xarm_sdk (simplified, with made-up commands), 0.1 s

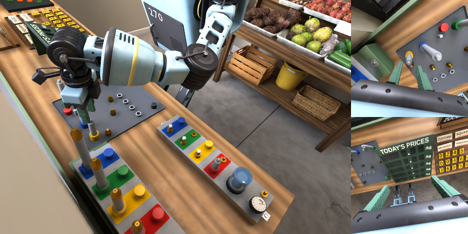R 439 -193 374, 0 0 -100, 0 -100 0, 110. L 609 246 121, 0 1 -100, -72 -69 0, 36. Base. Camera 739 676 575, -53 -43 -73, -72 68 12
right.set_servo_cartesian([438.6, -193.2, 373.8, -179.9, -0.2, 0.0])
right.set_gripper_position(850)
left.set_servo_cartesian([608.6, 246.4, 120.9, -180.0, 0.4, -46.1])
left.set_gripper_position(275)
base.move(0.0, 0.0, 0.0)

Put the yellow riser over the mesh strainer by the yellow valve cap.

right.set_servo_cartesian([438.3, -192.9, 373.9, -179.9, -0.2, 0.0])
left.set_servo_cartesian([608.6, 247.3, 115.6, -179.9, 0.2, -46.2])
